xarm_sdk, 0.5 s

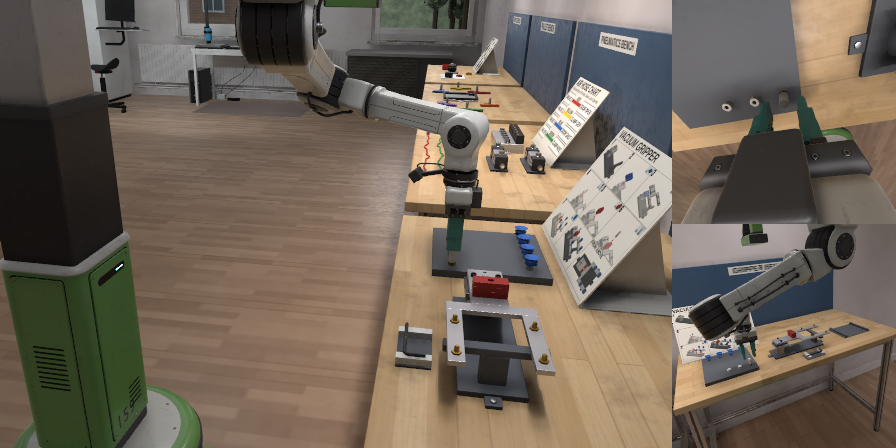R 633 227 70, 0 0 -100, 0 -100 0, 37. Base. Camera 583 -906 528, -16 92 -36, 98 18 2
arm.set_servo_cartesian([632.7, 226.6, 70.4, 179.8, 0.0, 0.3])
arm.set_gripper_position(332)
base.move(0.0, 0.0, 0.0)

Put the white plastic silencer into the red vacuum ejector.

arm.set_servo_cartesian([632.9, 226.5, 41.4, 180.1, -0.3, 0.2])
arm.set_gripper_position(0)
base.move(0.2, 0.0, 0.0)
